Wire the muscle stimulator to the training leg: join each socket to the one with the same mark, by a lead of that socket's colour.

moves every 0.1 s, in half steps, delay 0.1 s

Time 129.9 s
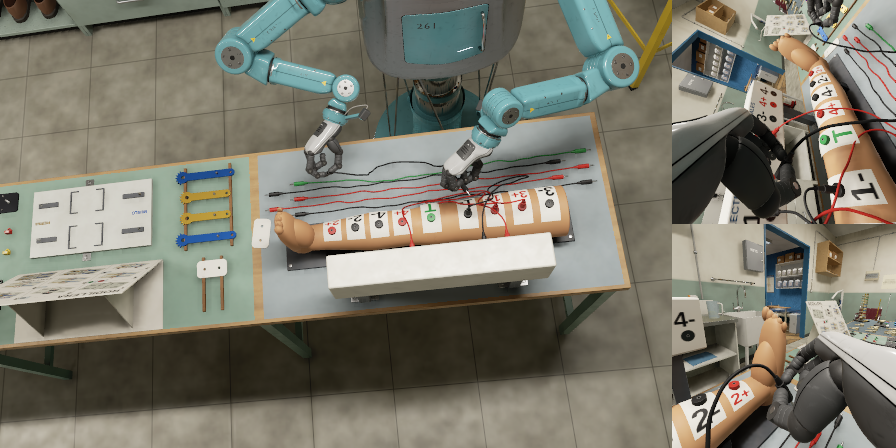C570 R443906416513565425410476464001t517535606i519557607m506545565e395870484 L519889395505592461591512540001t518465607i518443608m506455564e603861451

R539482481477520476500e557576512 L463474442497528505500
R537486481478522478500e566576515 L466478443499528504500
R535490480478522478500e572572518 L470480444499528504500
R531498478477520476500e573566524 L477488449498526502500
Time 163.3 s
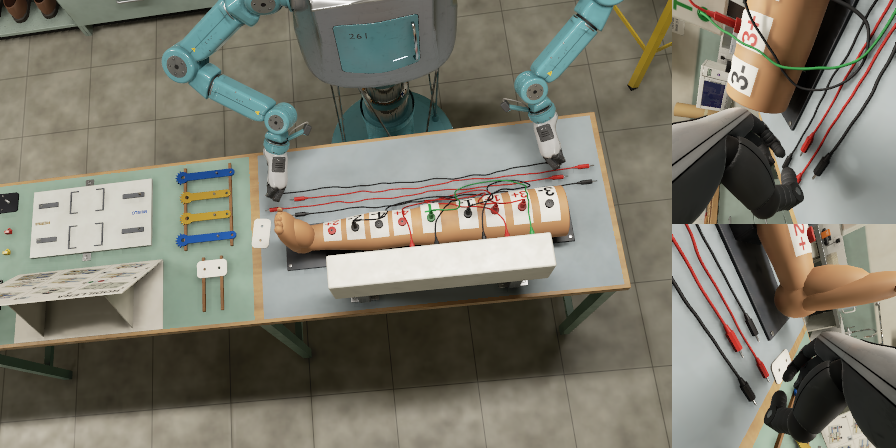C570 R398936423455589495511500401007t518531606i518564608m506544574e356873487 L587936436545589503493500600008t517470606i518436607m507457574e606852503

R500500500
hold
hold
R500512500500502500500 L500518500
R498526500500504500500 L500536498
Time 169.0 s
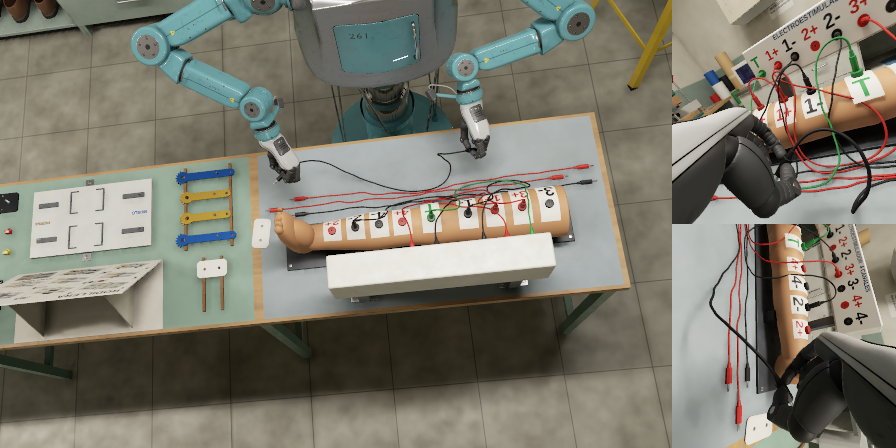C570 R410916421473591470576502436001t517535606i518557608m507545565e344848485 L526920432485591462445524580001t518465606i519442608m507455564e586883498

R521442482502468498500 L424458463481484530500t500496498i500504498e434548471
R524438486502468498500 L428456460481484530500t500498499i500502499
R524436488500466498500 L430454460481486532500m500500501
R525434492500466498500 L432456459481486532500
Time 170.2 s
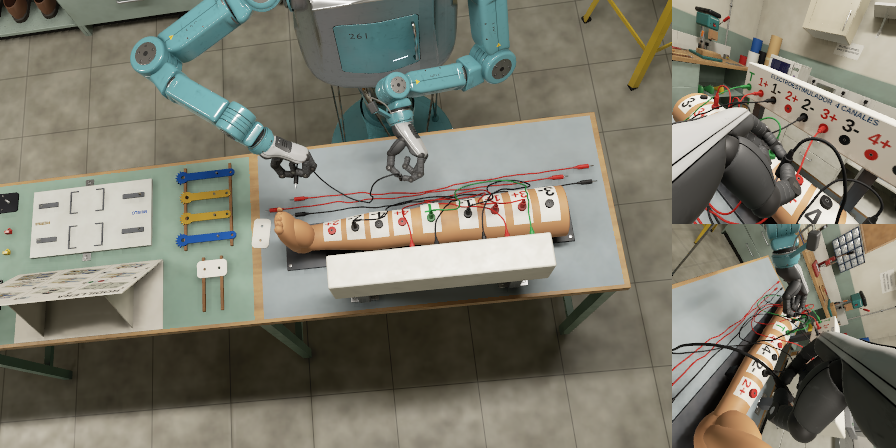C570 R427883405501592461600500502001t517535606i519557607m507544564e351848466 L483900408459544420412503547001t518465606i518442608m507456566e542900487

R505496493
Rt500505498i501495497m500500499
Rt500503499i501497498
Rt500502499m500500501
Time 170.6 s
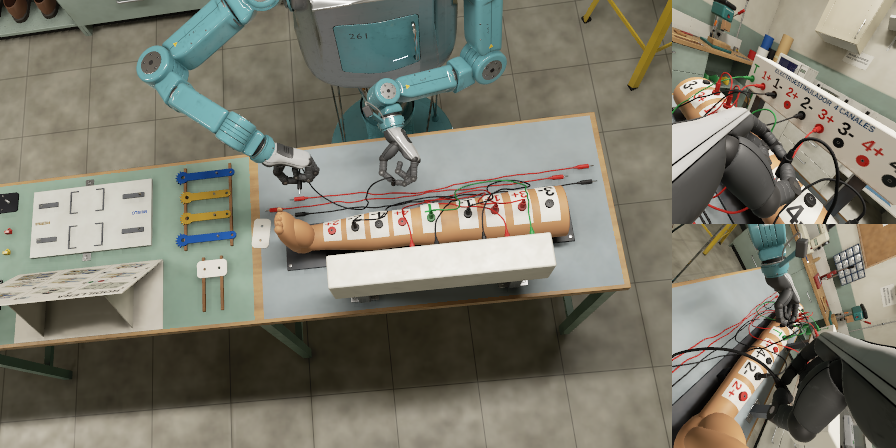C570 R428882403503592461600500506001t518535607i519557607m507545563e352848465 L481900407459539417410500544001t518465606i518442608m507456566e540900487

hold
Rm500499502
hold
hold
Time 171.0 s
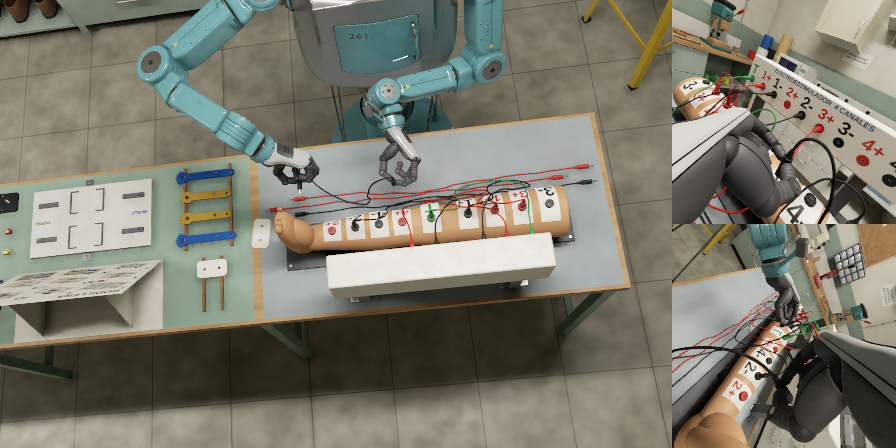C570 R428882403503592461600500506001t517534607i519557607m507544565e352848465 L481900407459539418410500544001t518465606i518442608m507456566e540900487

hold
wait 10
L485504484502500498500
L472508468
L467510461504500497500
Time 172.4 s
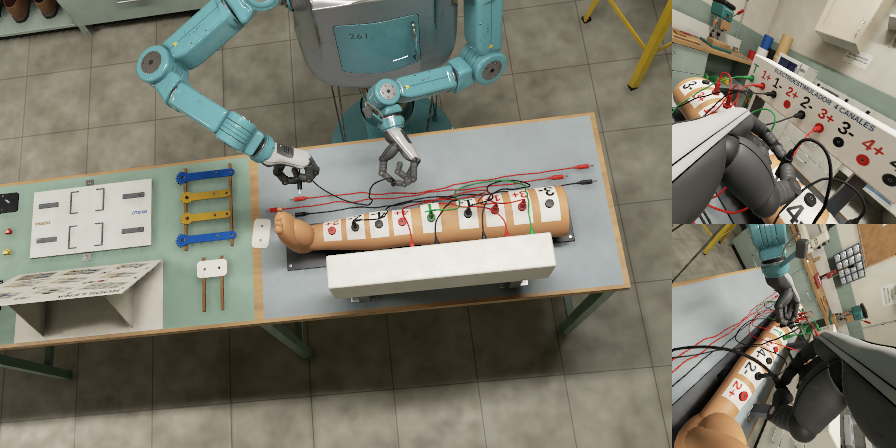C570 R428882403503592461600500506001t517534607i519557607m507544565e351848465 L479901404460540418410500544001t518465606i518442608m507456566e537900485

L469512463506500497500
L476520468504500497500
Ri500498499m500500501 L483530471502500498500
L487532470e485490482
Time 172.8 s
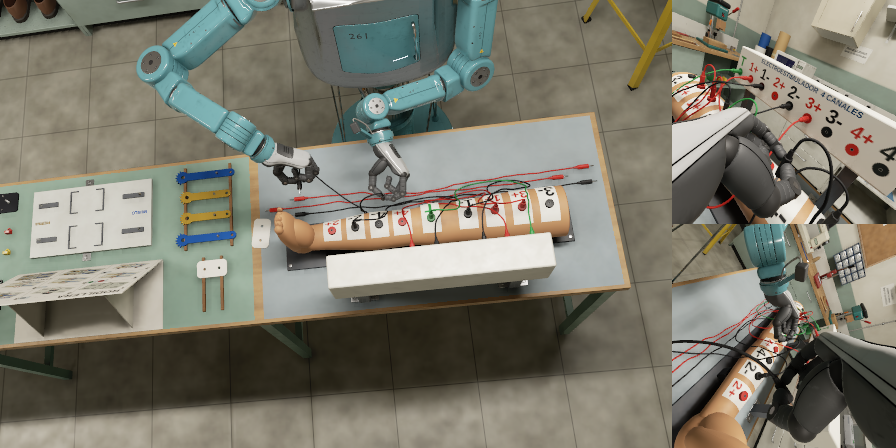C570 R428882403503592461600500506001t517534607i519557607m507544565e351848465 L473905397461543419410501544001t518465606i518442608m507456566e530898481

L486526466e486486476
L485516464e488482468
L488504466e491480463
L492498479e497486474
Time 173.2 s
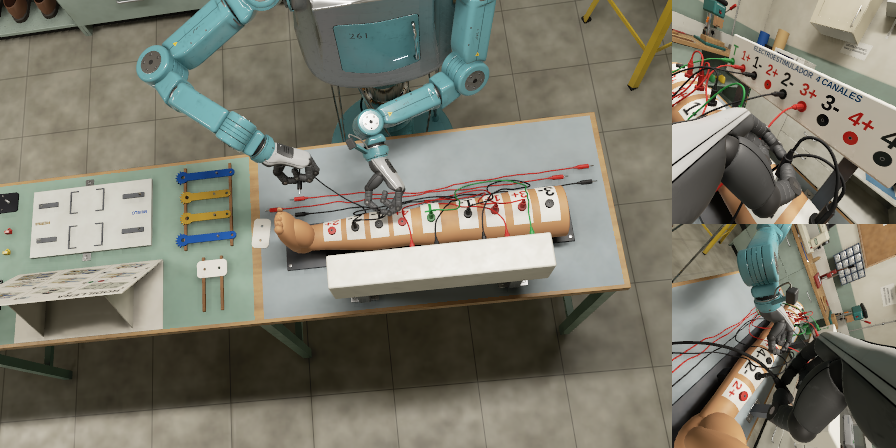C570 R428882403503592461600500506001t517534607i519557607m507544566e351848465 L471909390461543419410501544001t518465606i518442608m507456566e528895476

hold
hold
hold
hold
L504506497495500497500
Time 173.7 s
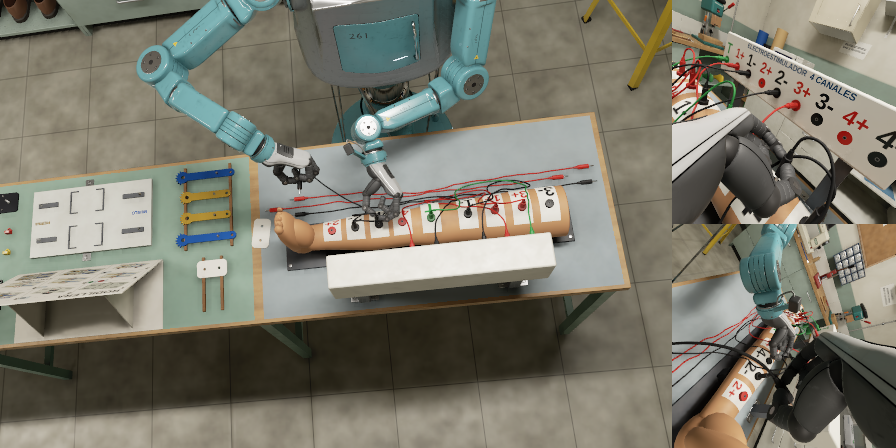C570 R428882403503592461600500506001t517534607i519557607m507544566e351848465 L470909388461543419410501544001t518465606i518442608m507456566e528894473

L503510495489500494500e506496491
L503510495e510492486
L503506495e508492486
L502508498
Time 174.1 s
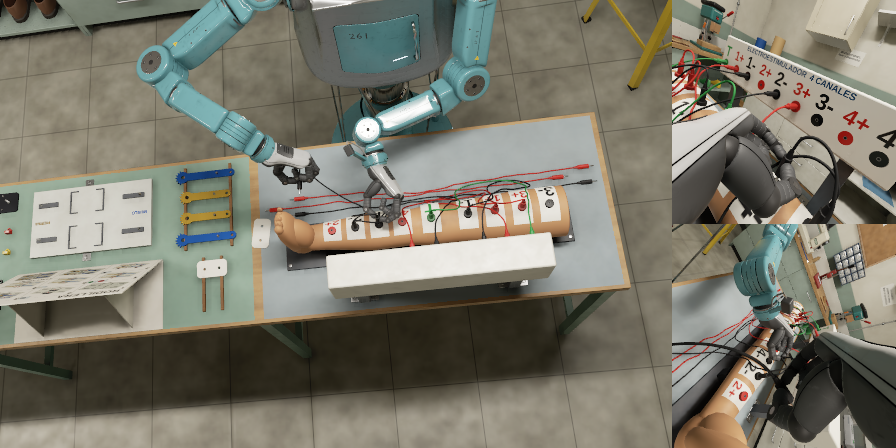C570 R428882403503592461600500506001t517534607i519557607m507544566e351848465 L470910387462540417410506544001t518465606i518442608m507456566e529893472

L500508498
L498508500
L498508500
L498506502
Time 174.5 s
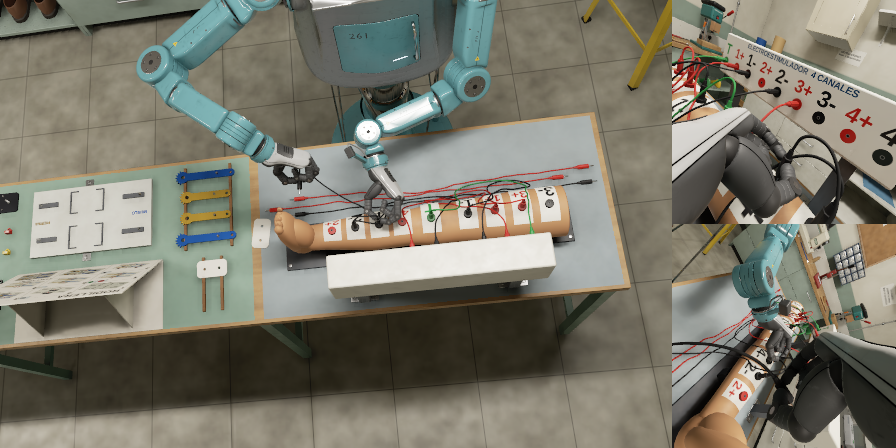C570 R428882403503592461600500506001t517534607i519557607m507544566e351848465 L470912386462540417410506544001t518465606i518442608m507456566e529892471

hold
L500502500i501504499
Lt500496498i501505498m500500499
Lt500494497i501507497
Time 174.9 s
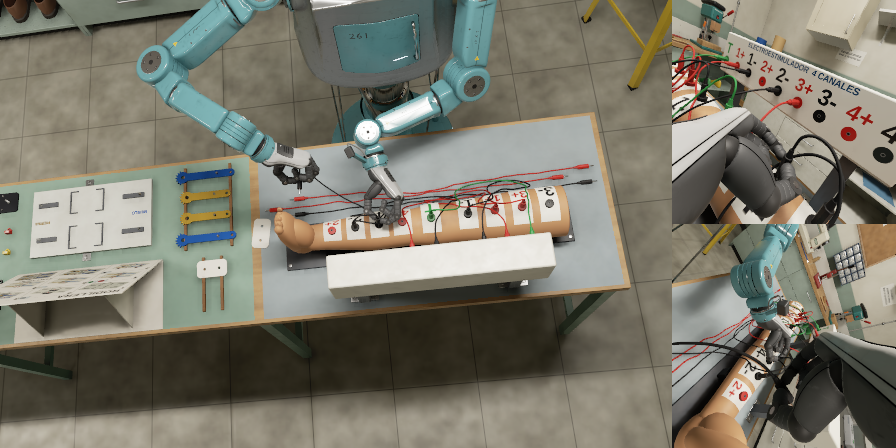C570 R428882403503592461600500506001t517534607i519557607m507544566e351848465 L470913387462540417410506544001t518465606i518442608m507456566e529893471

Lt501486493i503513493m499500500
L498502500t502478486i504520486
Lt503475483i506523483m500500499
L498504500t503475482i506523482m500499498e505494491
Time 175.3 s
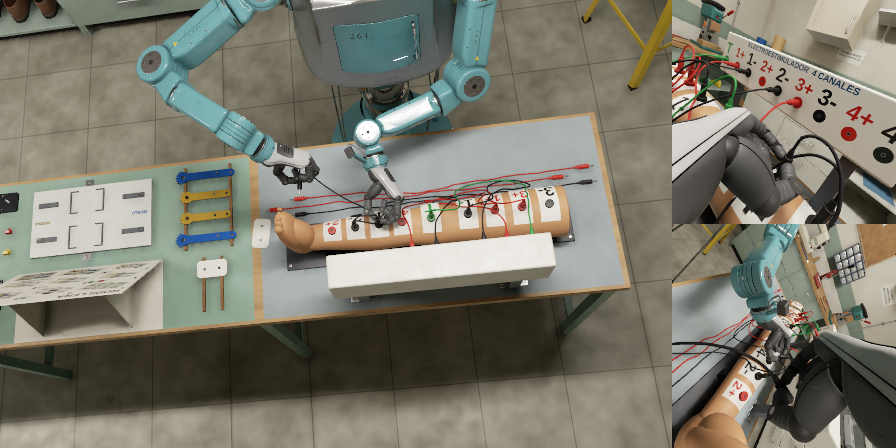C570 R428882403503592461600500506001t517534607i519557607m507544566e351848465 L470913387462540417410506544000t519465606i518443608m506456565e529893471

hold
L498508500i506524482
L498512502t503475481
L496514503e501496494
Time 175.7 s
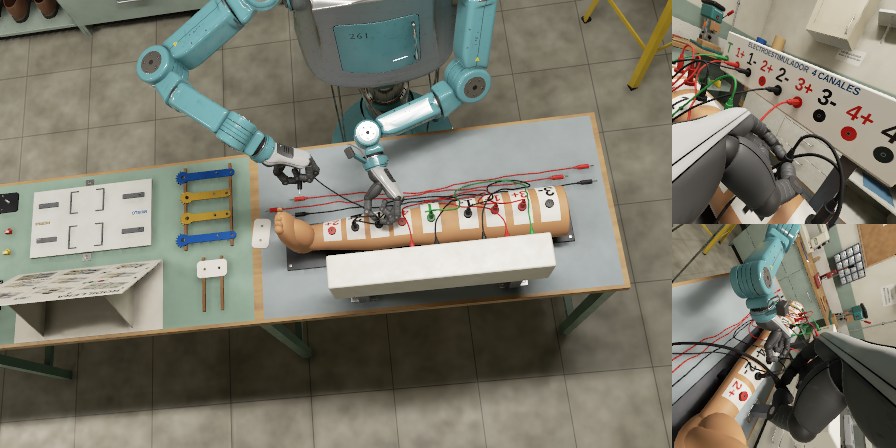C570 R428882403503592461600500506001t517534607i519557607m507544566e351848465 L470913387462540417410506544000t519464607i518442608m506455563e529892470

L496516503
L496520503
L495522505
L495520507e497496496
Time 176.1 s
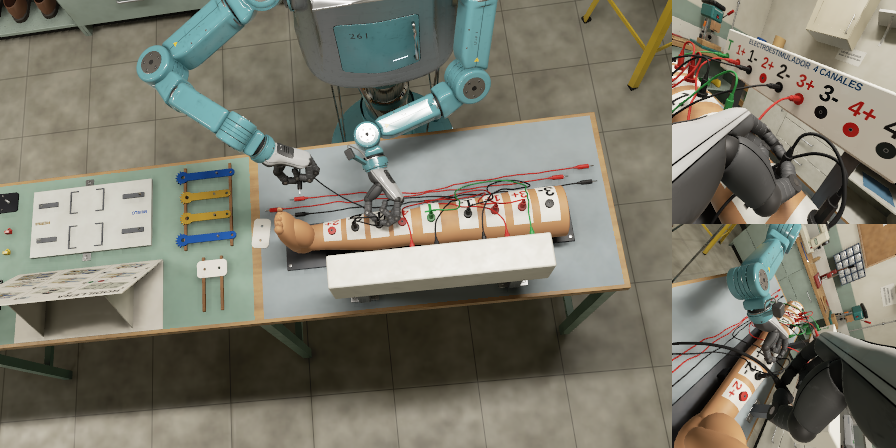C570 R428882403503592461600500506001t517534607i519557607m507544566e352848465 L470915387462540416410506544000t520463606i518442608m506455563e529891469

L497520507e501494492
L497520507e503496493
L499520506
Rt500503498
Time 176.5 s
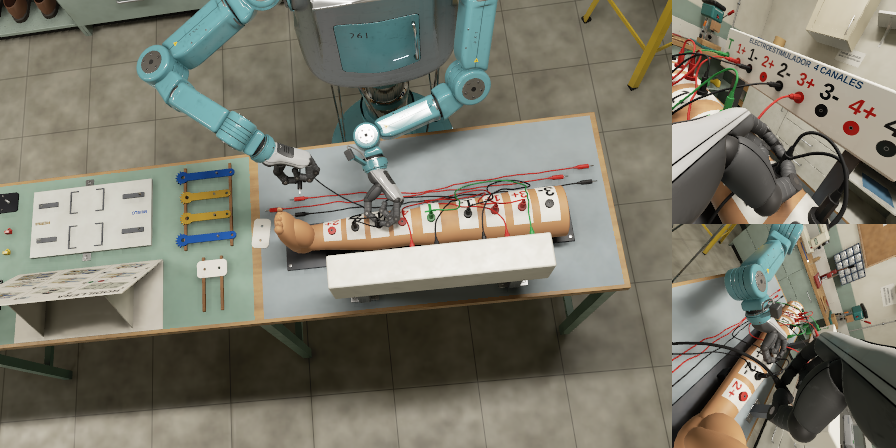C570 R428882403503592461600500506001t517534607i519557607m507544566e352848465 L470916386462539416410506544000t520462605i519442608m506455563e529890467

hold
hold
L499512504t501477483
L500504500t500483489i504518487m500501502
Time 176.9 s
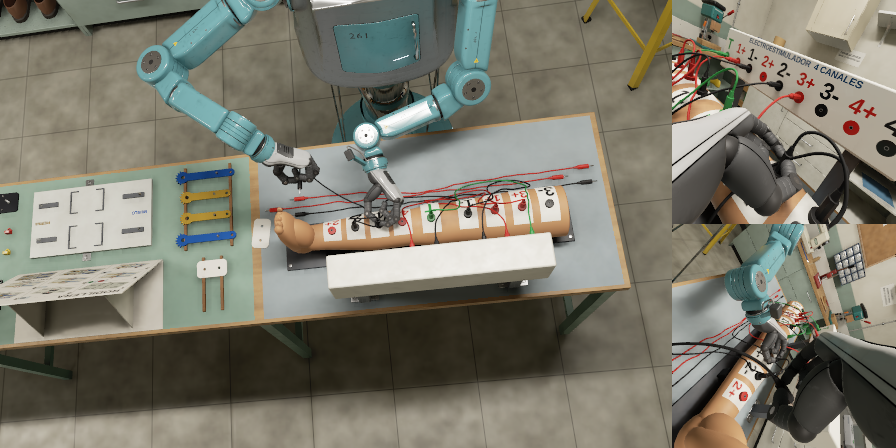C570 R428882403503592461600500506001t517535606i519557607m507544566e351848465 L470916386462539416410507544000t521462605i519442608m506455563e529890467

L500502500t498496498i501504495m500500506
Lt497508502i499494499m500502509
L500502500t497510503i499492500m500501505
L500500502t497511503i499492501m500500502
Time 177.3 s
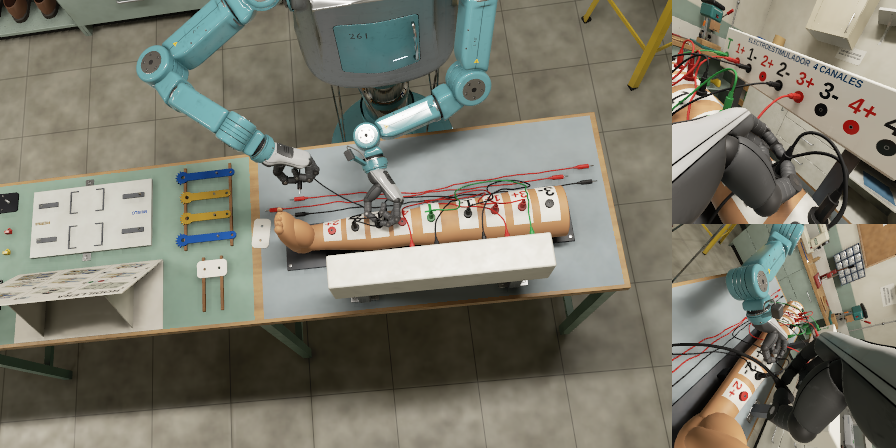C570 R428882403503592461600500506001t517535606i519557607m507544566e351848465 L470916386462540417410506544000t519463605i518441607m506456569e529890467

L506498509t499505500m500500502
L510496521t500501499i500499500m500500504
R500500500 L516492532i500501500
L523484539500502498500t500499499
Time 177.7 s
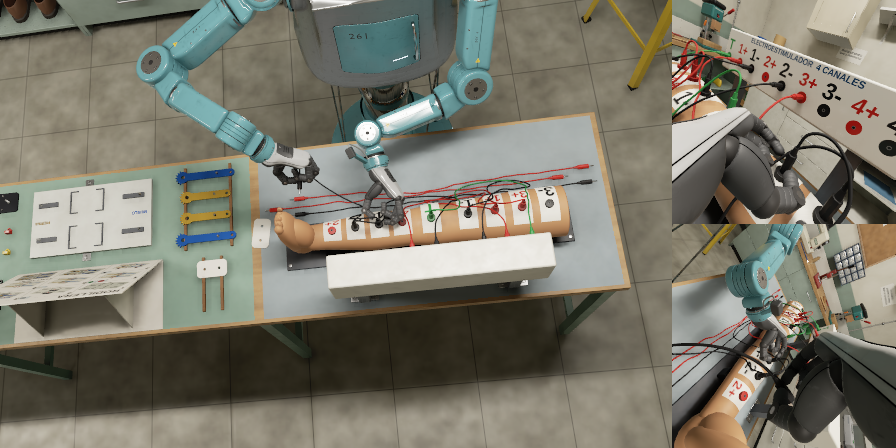C570 R428882403503592461600500506001t517535606i519557607m507544566e351848465 L471916389462540417410506544013t517473607i517433608m506457573e531891468

L538468540505504491500e558502504
L555450535509508484500e574492495
L574444526515512479500e592482494
L589446521518514474500t500498500i500503500e603472494
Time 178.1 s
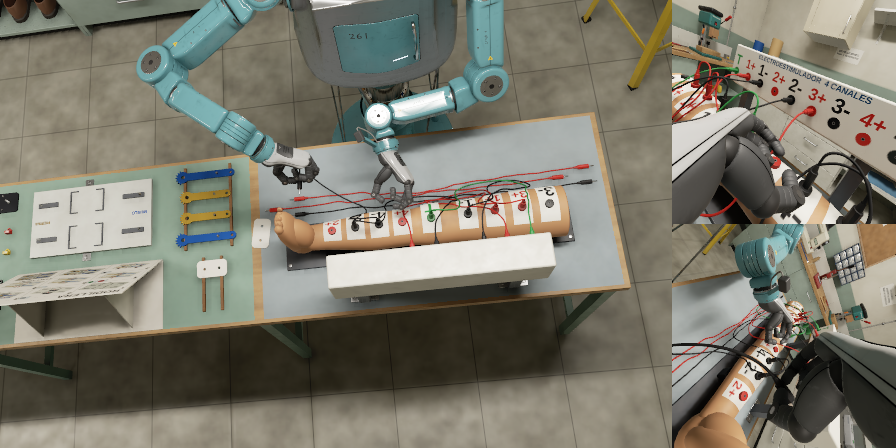C570 R428882403503592461600500506001t517535606i519557607m507544566e351848465 L480908398462547421413510548012t517472606i517434608m506457574e548890469

R505498495 L598452517517514473500t500499499i500502499m500500499e607462497
R512496490 L602460514517516473500t501497499i501504498m500500498e608454503
R516492487 L605470510517516473500t500501500i500501500m500499500e607448509
R516488487500500502500 L605478510517514473500t500499500i500503500m500500499e605442518
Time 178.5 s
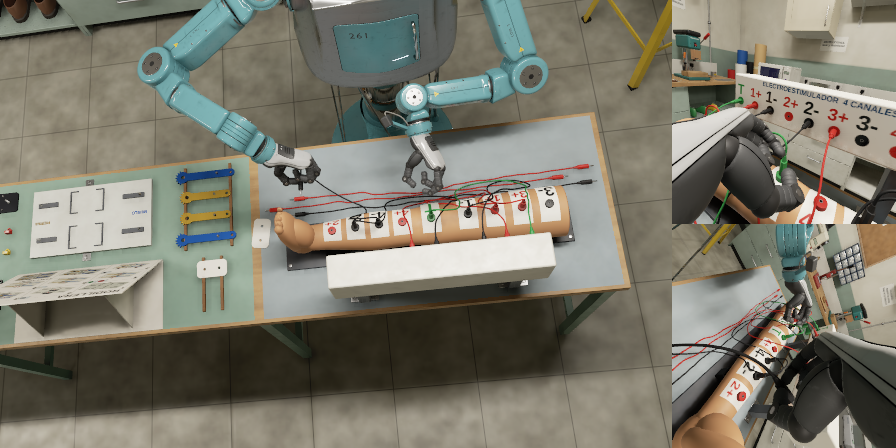C570 R429882402503592461600499506001t517535606i519557607m507544566e353849464 L499900401464563431421518558009t517470606i518436607m506457573e565884469

R520488484 L606484514518514474500t500500501i500499501m500500501e601436529
R521490480 L606488516518514474500t500499500i500501500e596430538
R524494477 L606494516518514474500i500499500e590426547
R526494473 L605496518518514474500e581422555
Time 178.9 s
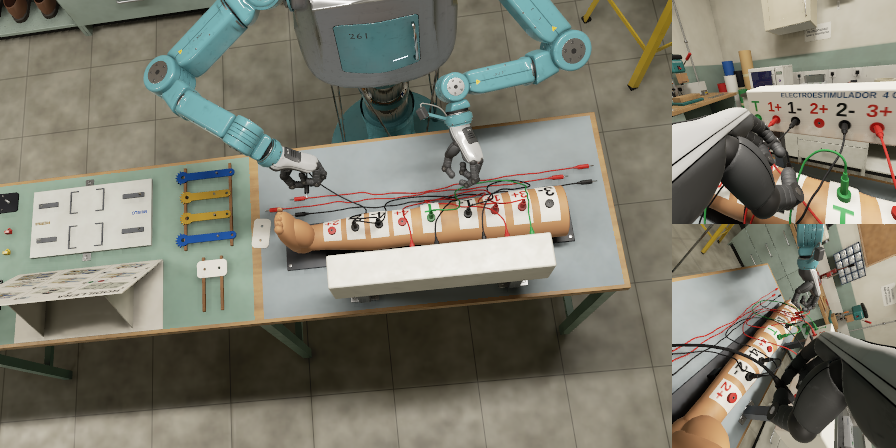C570 R434879398502592461600500506001t517535606i519557607m507544566e358850457 L525896405472579445434525571008t517470606i518437608m506457574e592866478

R523498471 L605500522517514473500e572422560
R523500471 L604504524519514472500e562422564
R525500469 L602510527519514472500
R525500469 L603512529517514473500
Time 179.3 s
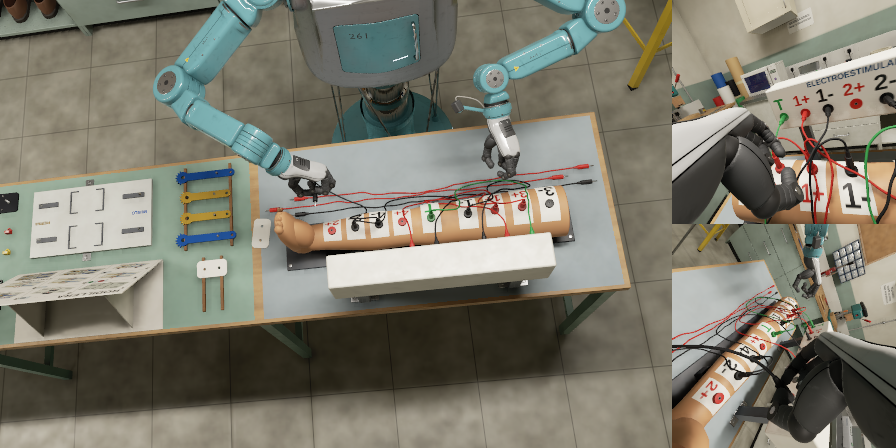C570 R438879393502592461600500506001t517535606i519557607m507544566e362851452 L545897410482589458445526579008t517469606i518437608m506457574e602854488

R523502470 L601520531519514472500
R523502470 L597526533519514472500
R523504468 L591534535519514472500
R521504468 L589542533519514470500
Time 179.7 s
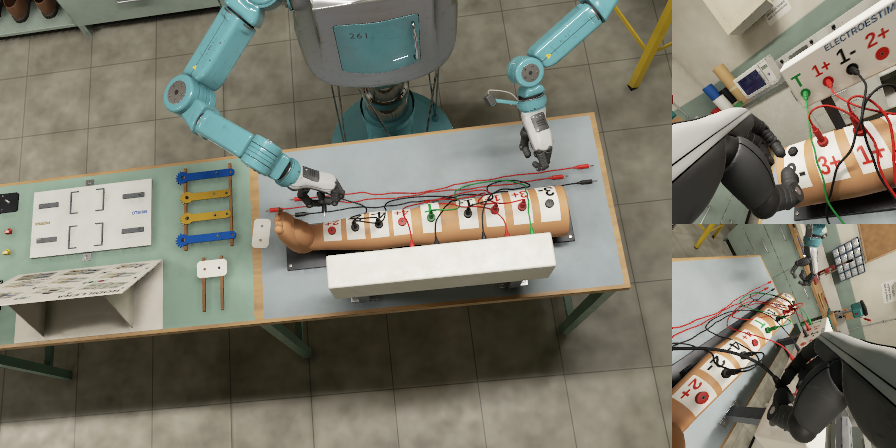C570 R444879385502592462600500506001t517535606i519557607m507544566e370852446 L569902419499596474461524589008t517469606i518437608m506457574e610838504

R519506468 L583552532521514470500
R519506468 L579560531521514472500
R515506471 L574568527519516472500
R514506473 L570574526519516472500
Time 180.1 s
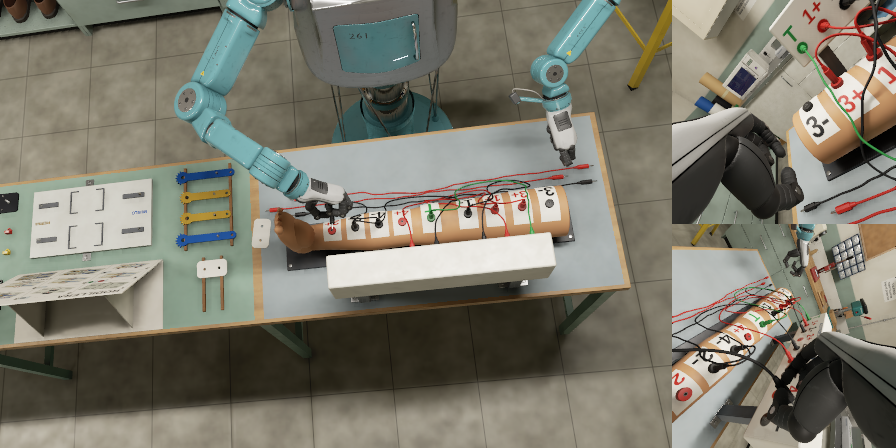C570 R448880379502592461600500506001t517535606i519557607m507544566e376853441 L587913426517598488475517596008t517469606i518437608m506457574e610836508

R510506476 L563578521521514470500
R506506479t501502500i500497499 L556578517521514470500
R505506481498500498500 L545570512519514472500
R503504483 L532558509516512477500
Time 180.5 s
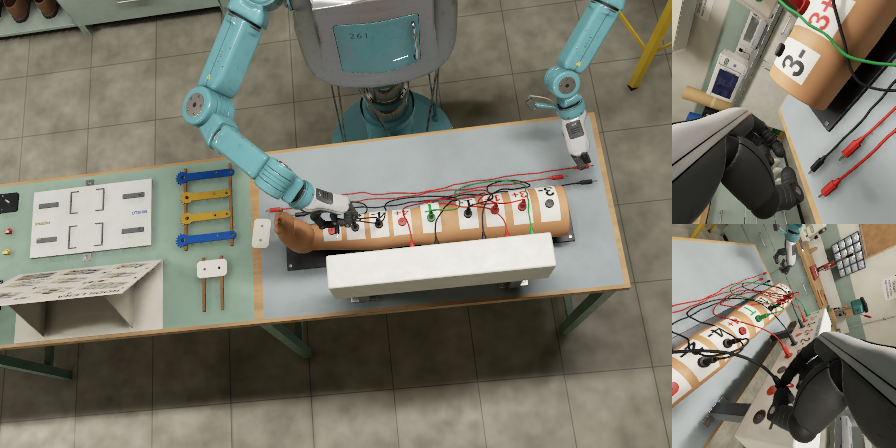C570 R450882374502592461600500506001t518535606i518557607m507544566e380853439 L601930431537593499489505599008t517469606i518437608m506457574e609842505

R502502489 L517534505510508486500
L504512501
hold
hold
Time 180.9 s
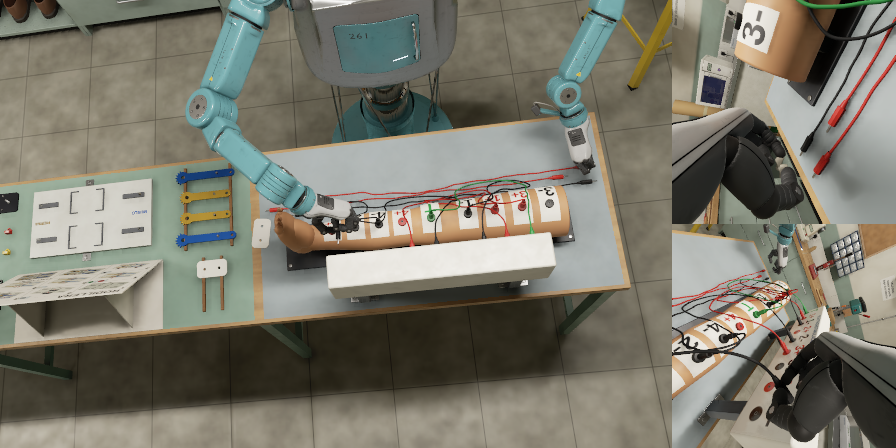C570 R451882372503592461600500506001t518534607i518557608m507544566e381853439 L605936432545589503494500600008t517469606i518437608m506457574e609845504

hold
R497526496504498501500e502502500
R495554495508498501500
R495568493510496500500
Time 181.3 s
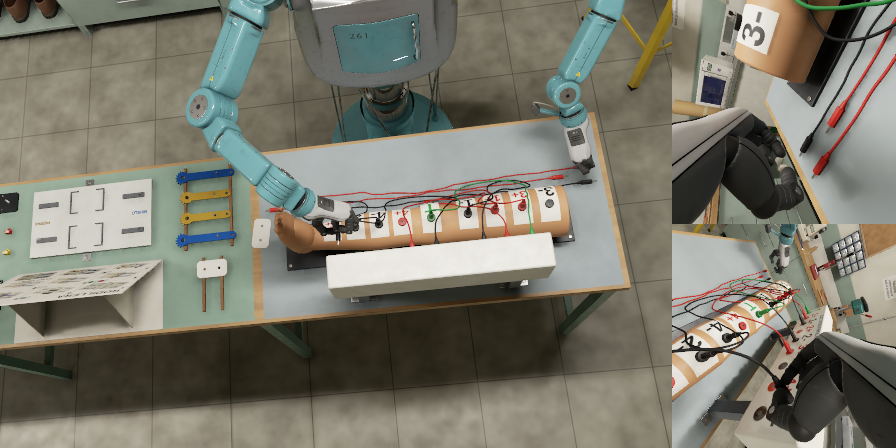C570 R450888371503593463600500507001t518534607i518557608m507544566e382854439 L605936432545589503494500600008t517469606i518437608m506457574e609845504

R495566495511496502500
R497554496509498503500
R497540496504500501500
R498522498502500500500
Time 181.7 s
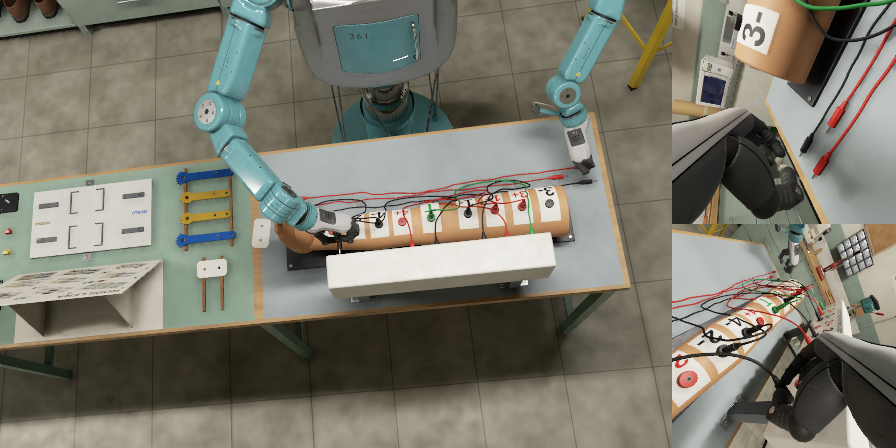C570 R449898370502595469600500509001t518534607i518557608m507544566e385857438 L605936432545589503494500600008t517469606i518437608m506457574e609845504

hold
hold
hold
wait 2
R505502491500498500500
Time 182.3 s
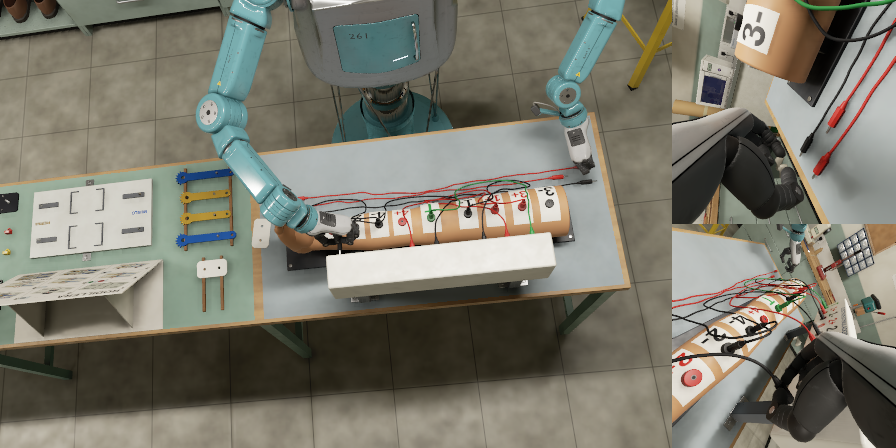C570 R449900370503595469600500509001t518534607i518557608m507544566e385858439 L605936432545589503494500600008t517469606i518437608m506457574e609845504

R510506486
R510506486
R506504489
R504502489t500503498
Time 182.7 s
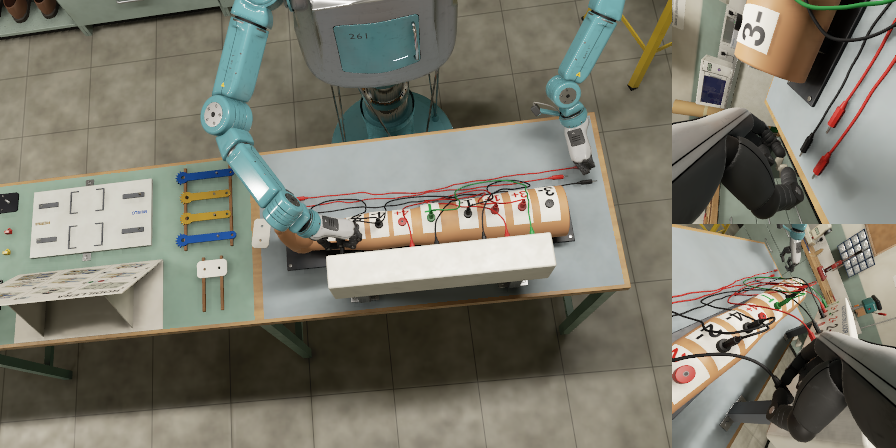C570 R451901368503595470600500510001t518534607i518557608m507544566e389858437 L605936432545589503494500600008t517469606i518437608m506457574e609845504

R504502489
R502502487
R500500490
R501498494
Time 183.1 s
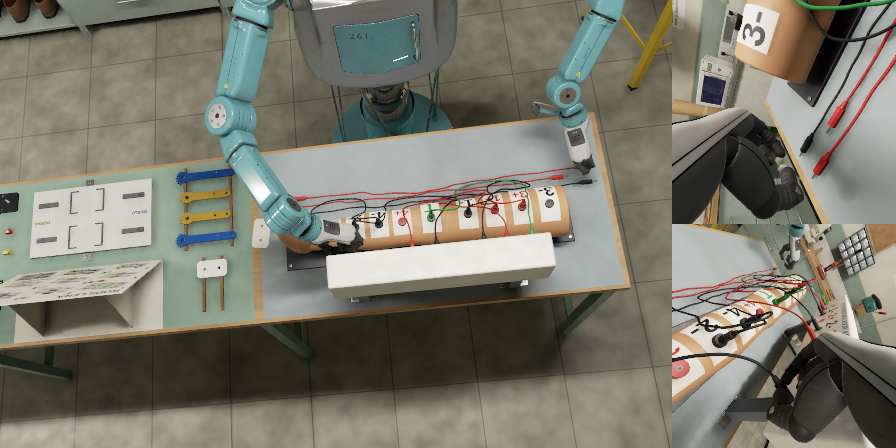C570 R451902365503595470600500510001t518535606i518557608m507544566e391857436 L605936432545589503494500600008t517469606i518437608m506457574e609845504

Ri501497498
Rt500504499i501496498m500500499
Rt499505498m500501498
Ri501495497
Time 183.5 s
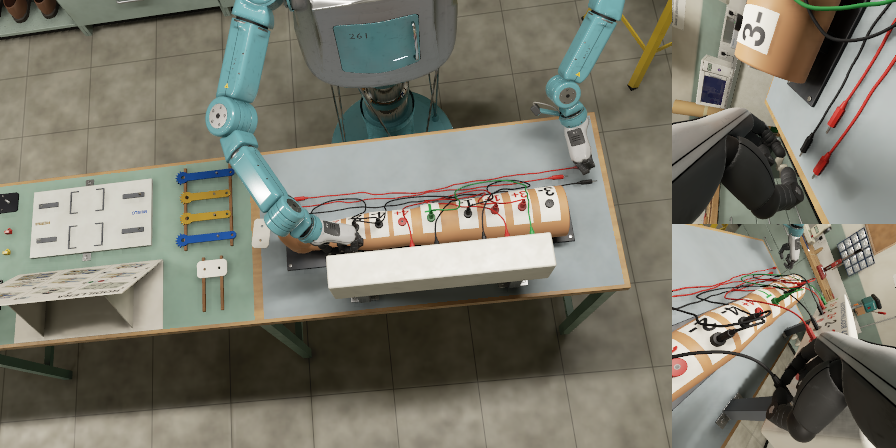C570 R451902365503595469600500510001t518534606i519557607m507544565e391857436 L605936432545589503494500600008t517469606i518437608m506457574e609845504

Rt499506498i501494497m500501498
Rt500509496i502491495
R498502498t501517490i503485490m500500501
Rt502525483i504478483
R500502498t503526482m500499500
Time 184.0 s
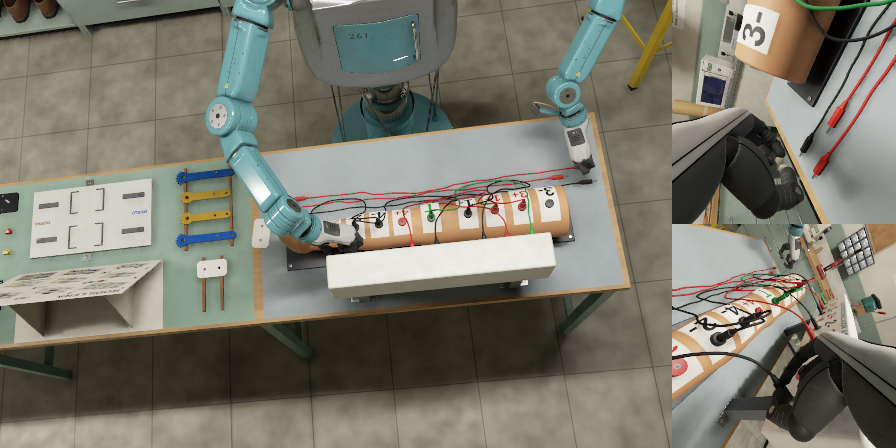C570 R451902365503595469600500510001t518535607i520557607m507545563e391857436 L605936432545589503494500600008t517469606i518437608m506457574e609845504

R499502496m500500499
R499502494i505477482
R499500492t503526481
R498500490
